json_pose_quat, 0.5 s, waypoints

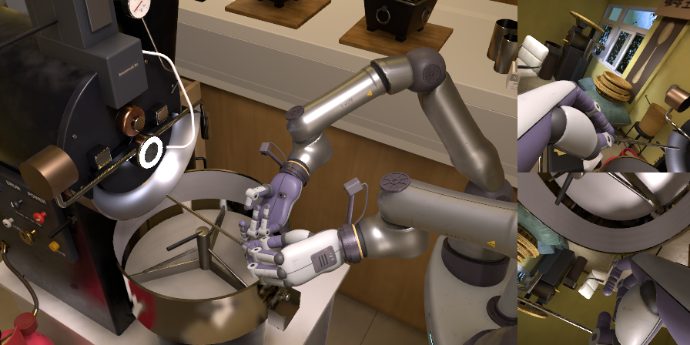R 570 83 584, 44 80 40, 8 41 -91, 7, tips 17 31 113, 25 72 114, 6 36 98, -11 30 88. L 530 196 632, 82 -39 -42, -46 -88 -9, 0, tips 17 -46 136, 23 -59 138, 5 -59 138, -12 -54 134. Camera 437 764 1293, 11 -75 -65, -99 -15 1
{"right": {"position": [0.570, 0.083, 0.584], "rotation": [0.821, -0.522, 0.171, -0.155], "gripper": 0.007, "thumb": [0.017, 0.031, 0.113], "index": [0.025, 0.072, 0.114], "middle": [0.006, 0.036, 0.098], "ring": [-0.011, 0.030, 0.088]}, "left": {"position": [0.530, 0.196, 0.632], "rotation": [0.092, 0.813, -0.222, 0.530], "gripper": 0.000, "thumb": [0.017, -0.046, 0.136], "index": [0.023, -0.059, 0.138], "middle": [0.005, -0.059, 0.138], "ring": [-0.012, -0.054, 0.134]}}

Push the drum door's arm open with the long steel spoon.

{"right": {"position": [0.563, 0.069, 0.578], "rotation": [0.821, -0.522, 0.169, -0.154], "thumb": [0.017, 0.030, 0.113], "index": [0.025, 0.071, 0.114], "middle": [0.005, 0.036, 0.099]}, "left": {"position": [0.560, 0.236, 0.670], "rotation": [-0.077, 0.780, -0.277, 0.556], "thumb": [0.021, -0.079, 0.119], "index": [0.021, -0.037, 0.127], "middle": [0.005, -0.047, 0.131]}}
